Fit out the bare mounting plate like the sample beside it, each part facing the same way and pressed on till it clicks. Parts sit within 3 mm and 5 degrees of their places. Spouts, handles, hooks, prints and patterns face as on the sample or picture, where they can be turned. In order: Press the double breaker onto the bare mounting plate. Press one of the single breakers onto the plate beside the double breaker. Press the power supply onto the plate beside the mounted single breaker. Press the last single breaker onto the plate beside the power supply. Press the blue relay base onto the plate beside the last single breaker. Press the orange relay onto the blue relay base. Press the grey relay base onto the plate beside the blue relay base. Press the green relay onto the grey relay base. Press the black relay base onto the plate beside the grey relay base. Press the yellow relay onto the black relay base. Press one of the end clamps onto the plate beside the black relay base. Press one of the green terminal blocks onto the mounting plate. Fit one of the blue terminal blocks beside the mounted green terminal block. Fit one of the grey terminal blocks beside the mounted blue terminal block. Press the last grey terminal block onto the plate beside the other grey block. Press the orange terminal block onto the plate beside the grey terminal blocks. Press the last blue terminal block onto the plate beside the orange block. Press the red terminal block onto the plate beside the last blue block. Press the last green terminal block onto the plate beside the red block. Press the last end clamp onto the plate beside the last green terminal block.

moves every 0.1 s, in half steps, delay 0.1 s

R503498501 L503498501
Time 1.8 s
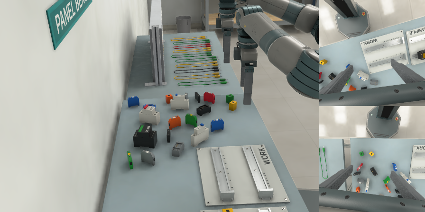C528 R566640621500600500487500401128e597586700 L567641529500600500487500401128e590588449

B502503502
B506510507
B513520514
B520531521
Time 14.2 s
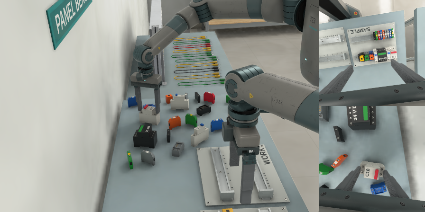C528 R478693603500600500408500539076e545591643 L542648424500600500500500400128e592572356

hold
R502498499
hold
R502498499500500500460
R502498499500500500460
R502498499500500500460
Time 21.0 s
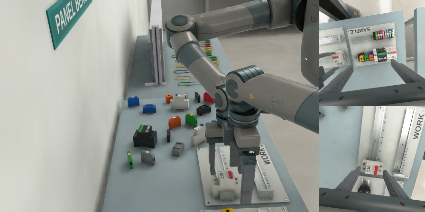C528 R543681477500600500600500498076e515587554 L542649424500600500500500400128e592572356

R485486597500580500500
R479496626499604498500
R477502646499622498500
R475504655499628498500
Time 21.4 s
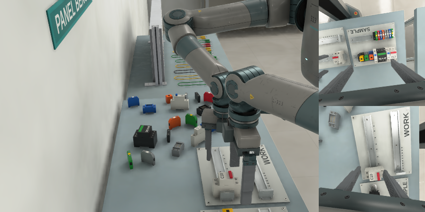C528 R541678492500600500590500456076e514587573 L542649424500600500500500400128e592572356

R475506655502632499500e523516667
R475508655502632499500e535516665
R475508655502632499500e547512668
R475508655502632499500
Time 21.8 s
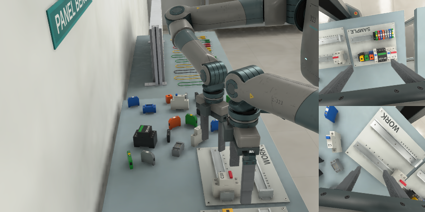C528 R536679517500600500538500408076e519590600 L542649424500600500500500400128e592572356

R475508655500632500500
R475508655500630500500
R477510648502624499500
R479510632502612499500e583502623
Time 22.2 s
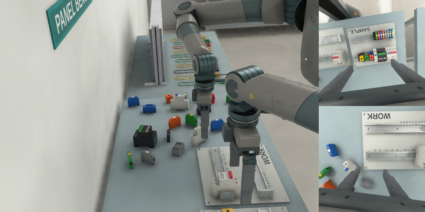C528 R532681541500600499467499406076e532592627 L542649424500600500500500400128e592572356

R485510599502584499500e563498585
R491508566503556501500
R496506533501528502500
hold
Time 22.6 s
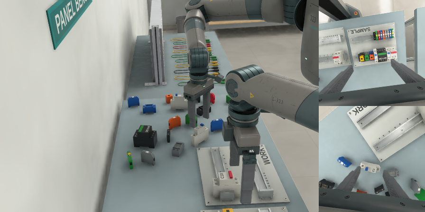C528 R530683557500600500428500431076e541592638 L542648424500600500500500400128e592572356

R501500504500504500500
hold
hold
hold
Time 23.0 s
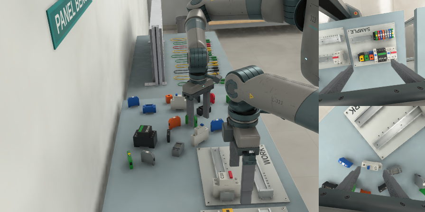C528 R530683558500600500426500433076e542592639 L542649424500600500500500400128e592572356

R502514499
R503530501
R504546501
R503550501
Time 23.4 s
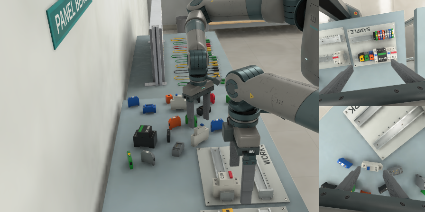C528 R530687558500600500426500433076e541594638 L542649424500600500500500400128e592572356

R504546501
R502536499
R503522501
hold
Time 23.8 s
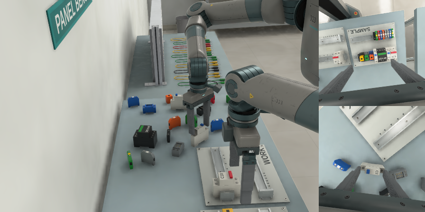C528 R530693558500600500426500433076e542598638 L542649424500600500500500400128e592572356

hold
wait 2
R502498499
R502498499501500502460
R502498499501500502460
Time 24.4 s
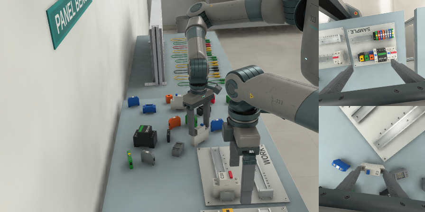C528 R530694558500600500426500433061e542598638 L542649424500600500500500400128e592572356

R502498499500500500460
R503500501500500500490
R502496499500500500490
R502482499500500500490
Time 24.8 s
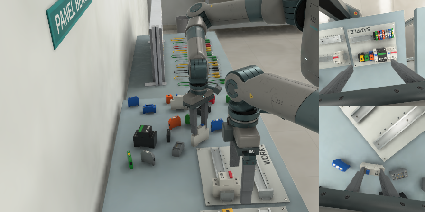C528 R530694558500600500426500433047e542598638 L542649424500600500500500400128e592572356

R503464495
R507446477500506500500e481472485
R512436450500514500500e465478463
R520436405500528500500e440492424
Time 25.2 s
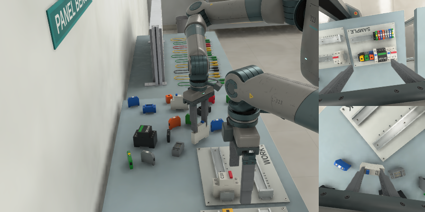C528 R530687555500600500424500435047e539595636 L542649424500600500500500400128e592572356

R528442370500538500500e423508384
R534460340500548500500e414524349
R538476329501550502500e417530329
R539490324498552501500
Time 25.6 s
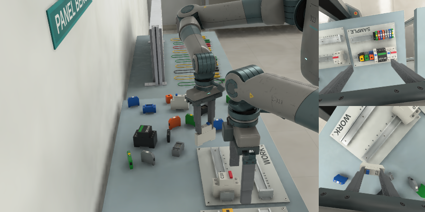C528 R534680533500600501411500454047e527598615 L542649424500600500500500400128e592572356

R541498324498552501500
R539506324498554501500
R538512329498552501500
R534520349498546501500
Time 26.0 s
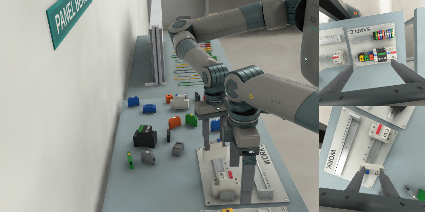C528 R540681504500600501402500482047e519606585 L542649424500600500500500400128e592572356

R529524378498536501500
R520526423498524501500
R511522461498514501500
R505514488
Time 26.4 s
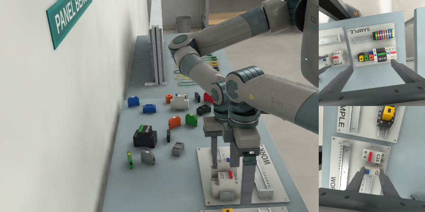C528 R544686488500600501400500499047e520612569 L542649423500600500500500400128e592572356

R502506499
hold
hold
hold
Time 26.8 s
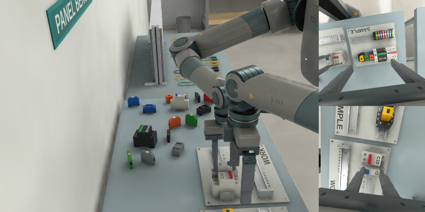C528 R544687487500600500400500500047e520613568 L542649424500600500500500400128e592572356

hold
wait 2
R502496506e498492501
hold
R502496506
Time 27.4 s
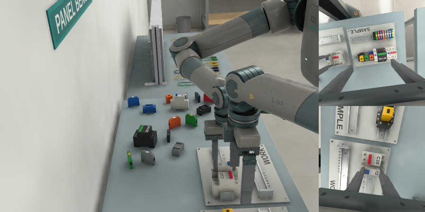C528 R544687488500600500400500500047e520612568 L542649424500600500500500400128e592572356

hold
hold
hold
R501504496
R501510491
